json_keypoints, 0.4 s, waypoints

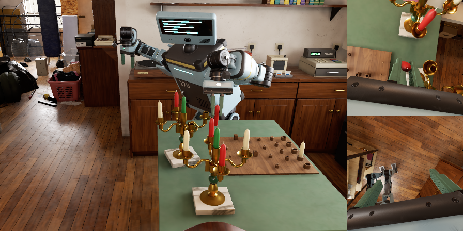R 320 -388 234, 0 0 -100, 0 -100 0, 110. L 530 617 261, 29 31 -91, 76 -64 2, 17. Base. Camera 1362 1376 702, -58 -72 -38, -78 63 1
{"right": {"points": [320.1, -387.9, 353.7, 320.1, -322.9, 233.7, 320.0, -452.9, 233.7]}, "left": {"points": [495.4, 580.0, 370.2, 544.0, 605.0, 261.8, 515.5, 629.1, 261.0]}, "base": [0.0, 0.0, 0.000]}

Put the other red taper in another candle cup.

{"right": {"points": [319.8, -387.5, 353.2, 319.9, -322.5, 233.2, 319.7, -452.5, 233.2]}, "left": {"points": [557.8, 536.7, 394.1, 609.4, 553.7, 285.9, 589.0, 578.7, 284.9]}, "base": [0.4, 0.0, 0.000]}
